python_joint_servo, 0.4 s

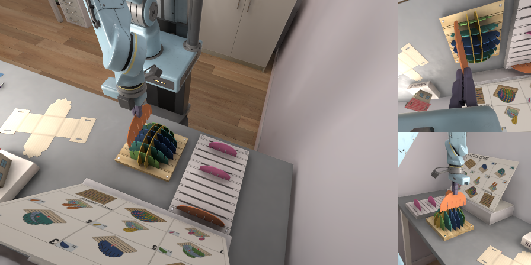R joints 1 31 37 112 -40 53 37, 469 207 980, 0 0 -100, 0 100 0, 1. Torso joints 530. Camera 779 448 1447, -56 -10 -82, -33 94 11
arm.servo_j([0.019, 0.538, 0.653, 1.957, -0.698, 0.922, 0.649])
arm.gripper.move(0.001)
torso.move(0.530)

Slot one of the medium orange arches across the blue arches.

arm.servo_j([-0.018, 0.582, 0.613, 1.970, -0.726, 0.873, 0.702])
arm.gripper.move(0.000)
